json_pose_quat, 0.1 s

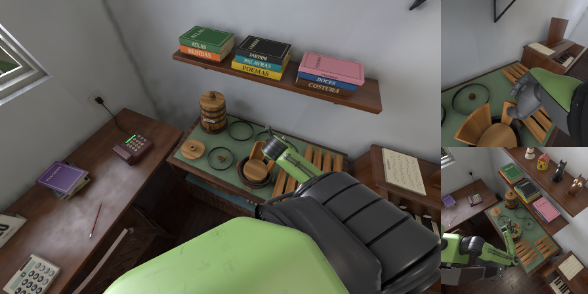R 337 -429 1019, 36 -9 -93, -34 -94 -4, 26, tips 15 26 124, 24 68 125, 6 68 125, -10 41 66. Base. Camera 113 -29 1631, 50 -22 -84, -41 -91 0
{"arm": {"position": [0.337, -0.429, 1.019], "rotation": [0.012, 0.967, -0.174, 0.187], "gripper": 0.026, "thumb": [0.015, 0.026, 0.124], "index": [0.024, 0.068, 0.125], "middle": [0.006, 0.068, 0.125], "ring": [-0.010, 0.041, 0.066]}, "base": [0.000, 0.000, 0.000]}

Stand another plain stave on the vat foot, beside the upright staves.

{"arm": {"position": [0.336, -0.429, 1.006], "rotation": [0.004, 0.968, -0.173, 0.183], "gripper": 0.027, "index": [0.024, 0.068, 0.126]}}
